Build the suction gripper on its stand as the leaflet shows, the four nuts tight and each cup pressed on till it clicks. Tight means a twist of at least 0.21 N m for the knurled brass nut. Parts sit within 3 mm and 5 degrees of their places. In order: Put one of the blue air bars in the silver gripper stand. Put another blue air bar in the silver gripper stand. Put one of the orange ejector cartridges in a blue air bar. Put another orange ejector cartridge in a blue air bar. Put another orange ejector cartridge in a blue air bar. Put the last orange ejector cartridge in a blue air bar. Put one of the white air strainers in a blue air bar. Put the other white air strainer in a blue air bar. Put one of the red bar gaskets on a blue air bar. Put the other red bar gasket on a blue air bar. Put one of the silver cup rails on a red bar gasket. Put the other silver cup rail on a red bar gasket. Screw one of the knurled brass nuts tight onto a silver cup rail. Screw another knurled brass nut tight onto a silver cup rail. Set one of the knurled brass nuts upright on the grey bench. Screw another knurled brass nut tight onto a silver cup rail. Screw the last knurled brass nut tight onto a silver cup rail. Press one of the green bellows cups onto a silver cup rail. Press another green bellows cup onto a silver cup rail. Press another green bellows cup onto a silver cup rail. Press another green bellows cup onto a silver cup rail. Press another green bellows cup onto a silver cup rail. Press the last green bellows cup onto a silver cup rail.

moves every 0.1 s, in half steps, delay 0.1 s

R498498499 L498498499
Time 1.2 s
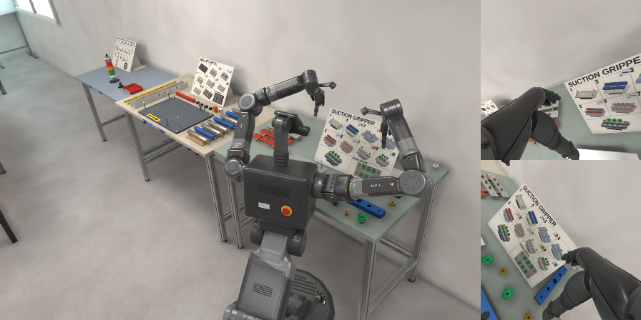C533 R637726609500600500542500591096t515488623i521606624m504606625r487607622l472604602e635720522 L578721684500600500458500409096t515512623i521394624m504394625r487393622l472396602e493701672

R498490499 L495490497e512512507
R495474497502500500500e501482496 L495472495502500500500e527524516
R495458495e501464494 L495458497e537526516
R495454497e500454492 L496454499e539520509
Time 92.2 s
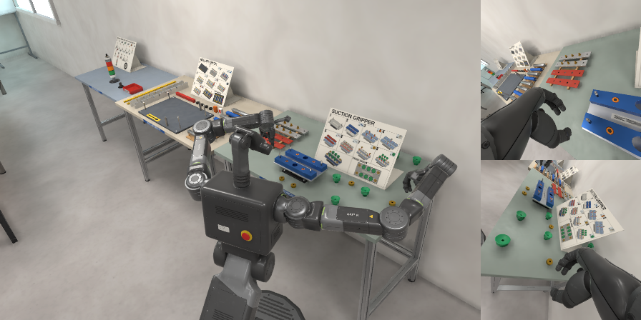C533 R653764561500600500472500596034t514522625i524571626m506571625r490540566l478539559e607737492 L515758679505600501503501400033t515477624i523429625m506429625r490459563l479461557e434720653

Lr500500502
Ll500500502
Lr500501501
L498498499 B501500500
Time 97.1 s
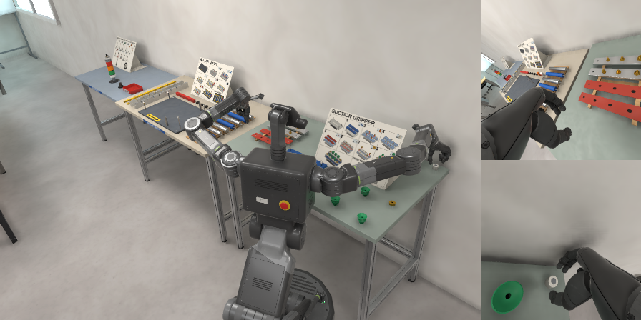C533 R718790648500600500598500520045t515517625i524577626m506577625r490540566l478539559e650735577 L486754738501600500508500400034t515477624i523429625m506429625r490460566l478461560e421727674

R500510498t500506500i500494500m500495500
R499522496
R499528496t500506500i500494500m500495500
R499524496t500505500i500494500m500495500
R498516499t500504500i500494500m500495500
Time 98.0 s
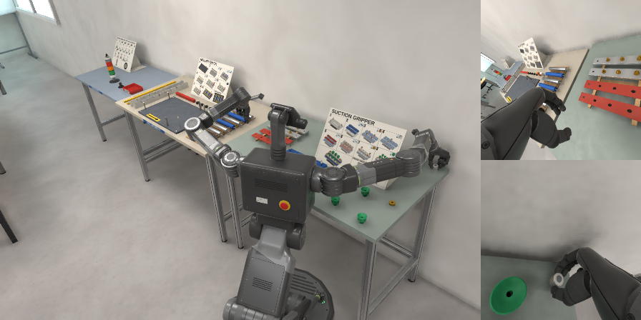C533 R718797648500600500598500520024t515527625i524565626m506566625r490540566l478539559e650738577 L486754738501600500508500400034t515477624i523429625m506429625r490460566l478461560e421727674

Rt500500499i499499500m500495500
Ri499500499m500495500
Rm500497499
Rt500507499i499494499m500499499r500500499
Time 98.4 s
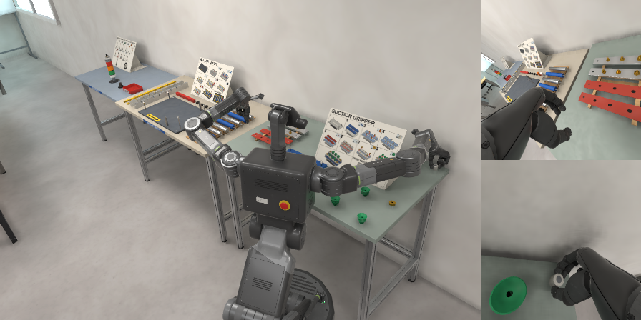C533 R718797648500600500598500520021t515526624i524563626m506561626r490540566l478539559e650738577 L486754738501600500508500400034t515477624i523429625m506429625r490460566l478461560e421727674

Rt501510499m500499499r500500497l501501498
R498494499t500508499i500495499
R495470495m500498499r500500497l501500497
R489442488t501508498i499494498r500500497l500500498
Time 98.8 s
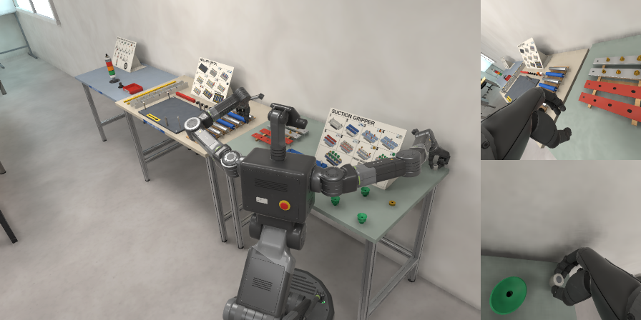C533 R718796648500600500598500520020t515527625i524562626m506561626r490540564l479539558e650738577 L486754738501600500508500400034t515477624i523429625m506429625r490460566l478461560e421727674

R474420475m500497498l500500498
R460416460m500497499r500501497l500501498e506468437
R448416453t502509498l500501498e503470427
R437420451500502500500t502510498m500497499r500501498l500501498
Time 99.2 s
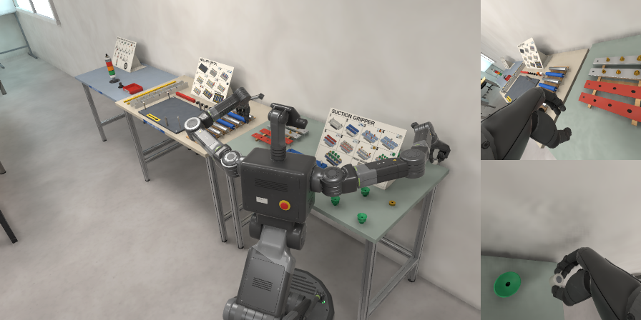C533 R714783643500600500598500520019t514527624i524562626m506561625r490540561l479540555e651732568 L486754738501600500508500400034t515477624i523429625m506429625r490460566l479461560e421727674

R428428456i499493498r500501498l500501498
R420432459r500501498l500501498
R415438463499498502500r500501498l500501498
R410440466r500501498
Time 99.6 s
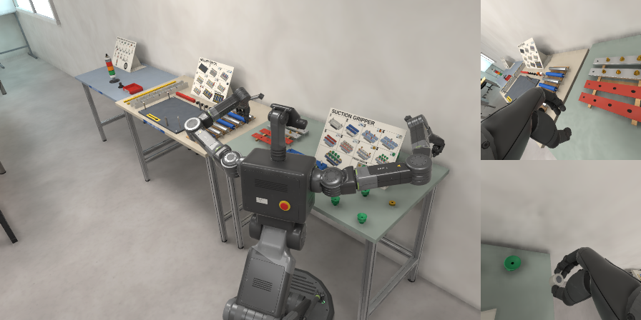C533 R700768634501600500598499519019t515527625i524562626m506561625r490541558l478541553e651730554 L486754738501600500508500400034t515477624i523429625m506429625r490460566l478461560e421728674

R408444467499494502500
R406446469499490502500
R404446469500488502500
R403448474500488500500
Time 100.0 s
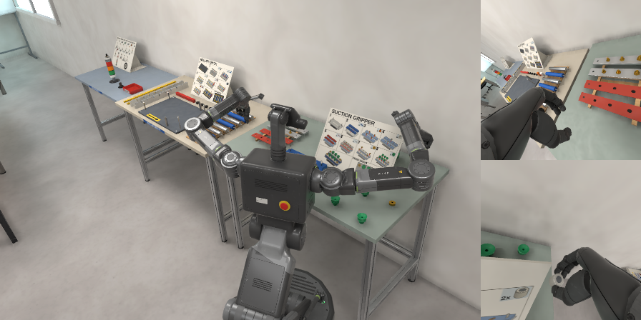C533 R681756627501600500597499524019t515527625i524562626m506561625r490542557l478542551e650731545 L486754738501600500508500400034t515477624i523429625m506429625r490460566l478461560e422728674

R400454479498488500500
R396460488499486502500e498484499
R393472501499484502500e498476511
R392484511499484502500e499470523
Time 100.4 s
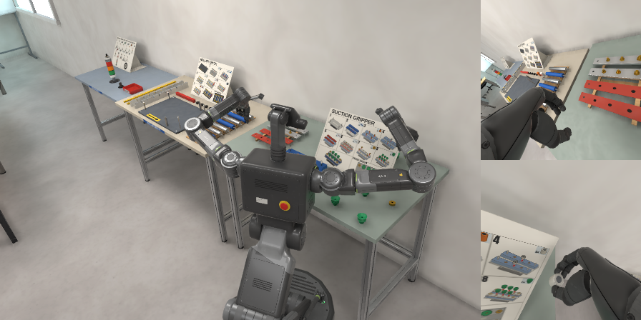C533 R661747623501600501595499532019t515527625i524562626m506561625r490542557l478542551e649730542 L486754738501600500508500400034t515477624i523429625m506429625r490460566l478461560e422728674

R393500526499484502500
R396510537499484502500
R402522546499482502500
R405528551499482502500
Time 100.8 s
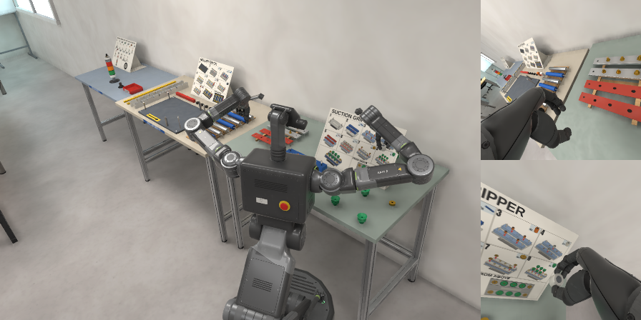C533 R640746628501600501591499542019t515527625i524562626m506561625r490542557l478542551e649723549 L486754738501600500508500400034t515477624i523429625m506429625r490460566l478461560e422728674

R406530553500482502500e494464571
R407528551500484500500e490460577
R407528551500482500500e485466584
R409530550500482502500e482474587
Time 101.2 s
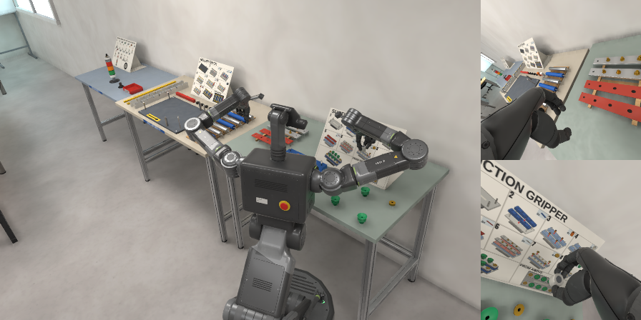C533 R620752639501600500585499553019t515527625i524562626m506561625r490542557l478542551e648716564 L486754738501600500508500400034t515477624i523429625m506429625r490460566l478461560e422728674

R409530550500484502500e476476590
R411528550500484500500e469478594
R411530550500484500500e463484595
R409528550502484501500t503510498i499492498r500501499e458488592
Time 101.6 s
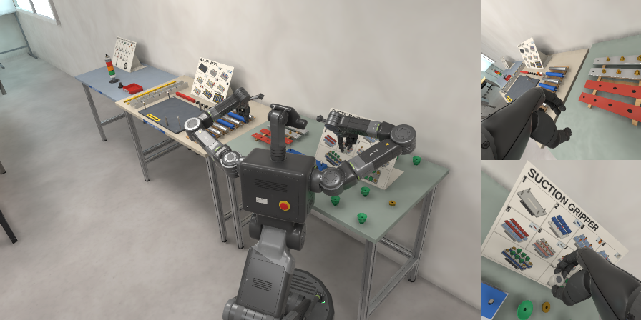C533 R601759649501600499578500563019t515527625i524562626m506561625r490542557l478542551e643710583 L486755738501600500508500400034t515477624i523429625m506429625r490460566l478461560e422728674

R411528550502484501500e452492590
R411528550502486501500
R411530550500486500500
R411530550500488500500
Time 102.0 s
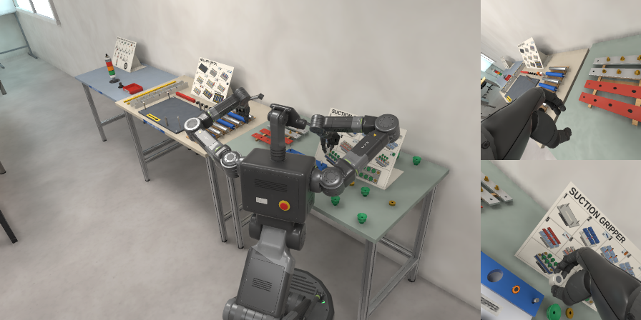C533 R582766661501600500570499571019t515527625i525562626m506561625r490543556l478542551e633709603 L485755738501600500508500400034t515477624i523429625m506429625r490460566l478461560e422728674

R417528547502488501500
R424526543502490501500e437506562
R441526530
R460524522502496500500
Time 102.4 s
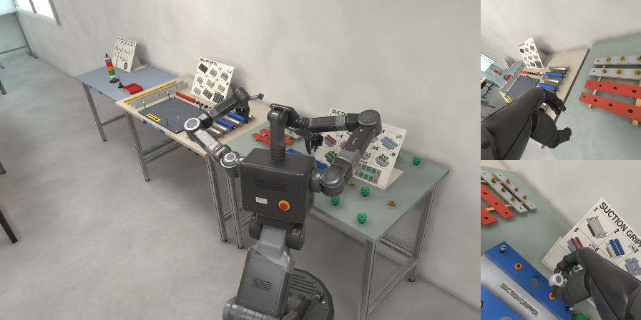C533 R565772671501600500564500577019t516527625i525562626m506561625r490543556l478542551e620711619 L485755738501600500508500400034t515477624i523429625m506429625r490460566l479461560e422728674

R482522510
R494516501
R501508498500500502500
R501504496
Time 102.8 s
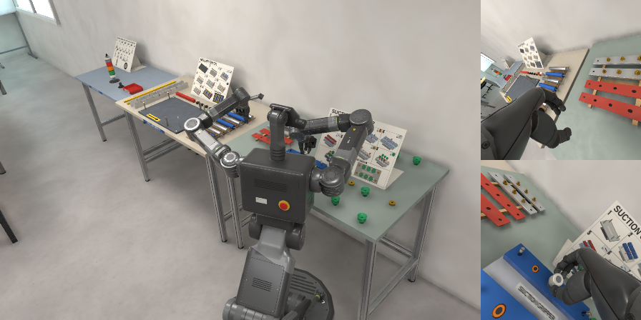C533 R559777674501600500563499578019t516527625i525562626m506561625r490543556l478542551e615713624 L485755738501600500508500400034t515477624i523429625m506429625r490460566l478461560e422728674

R501502498
hold
hold
hold
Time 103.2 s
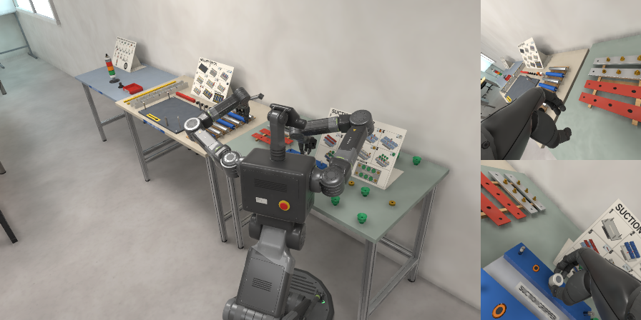C533 R559778674500600500563500578019t516527625i525562626m506561625r490543556l478542551e615713624 L485754738501600500508500400034t515477624i523429625m506429625r490460566l479461560e422728674

hold
hold
R503500495
R505500495m500498500
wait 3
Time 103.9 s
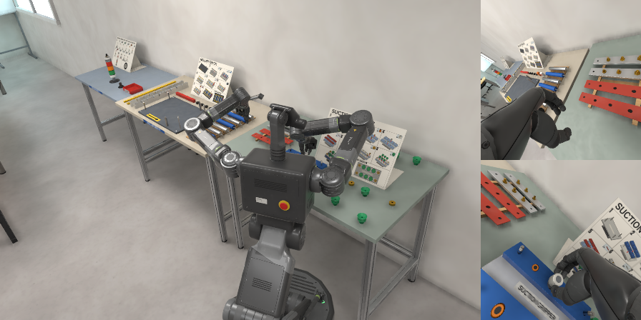C533 R560778674500600500563500578019t516527625i525562626m506561626r490543556l478542551e615713624 L485755738501600500508500400034t515477624i523429625m506429625r490460566l478461560e422728674

R501496496
R502496491
R501496487
R502496489502500501500
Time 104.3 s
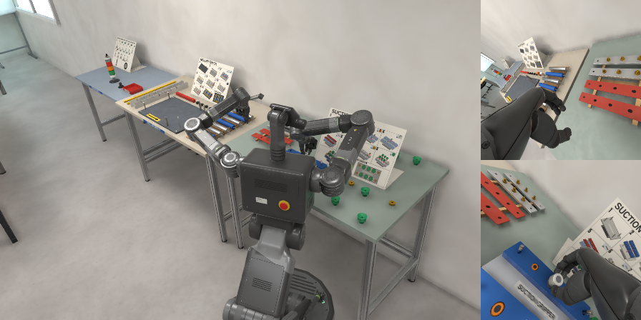C533 R560778673500600500563500578019t516527625i525562626m506561626r490543556l478542551e616713624 L485755738501600500508500400034t515477624i523429625m506429625r490460566l478461560e422728674

R501498494
hold
R500500498
R501502498
